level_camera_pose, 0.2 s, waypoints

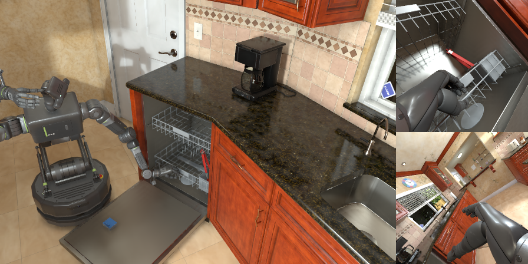R -727 687 1328, 96 10 26, 27 -13 -95, 96, tips 15 -12 123, 21 106 124, 4 106 125, -13 107 122, -28 104 102. L -122 1541 1737, 68 70 22, -67 72 -20, 14, tips 15 -32 124, 21 -61 125, 4 -62 125, -13 -64 122, -29 -67 110. Camera 1667, 1 55 83, 100 -2 0
R318672582596510526527487405096t500500500i500500500m500500500r500500500l500500500 L470885684568570522433572480014t500500500i500500500m500500500r500500500l500500500

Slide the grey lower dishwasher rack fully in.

R318672582596510526528488405096 L454874664568570521433571480040t500513500i500487500m500488500r501488499l501491499
